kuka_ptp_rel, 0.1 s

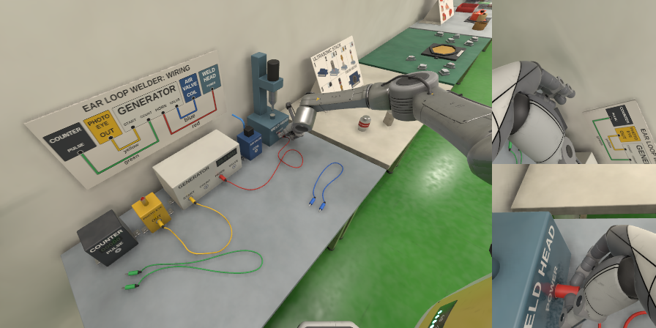R joints 56 63 -76 58 -122 43 -37, 753 -529 38, 66 25 -71, -9 -91 -40, 1, tips 18 38 122, 19 62 123, 7 48 68, -11 47 60. L joints 14 54 38 121 -107 82 -73, 534 385 475, 62 -77 -14, -66 -61 44, 104, tips 9 10 133, 25 -112 135, 6 -113 135, -11 -113 131. Torso joints 745. Base. Camera 248 145 704, 54 -45 -71, -70 -71 -7

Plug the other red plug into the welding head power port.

R: PTP_REL {A1 0.00, A2 -0.05, A3 0.00, A4 -0.08, A5 0.03, A6 -0.01, A7 -0.06}
R: GRIP(0.0)
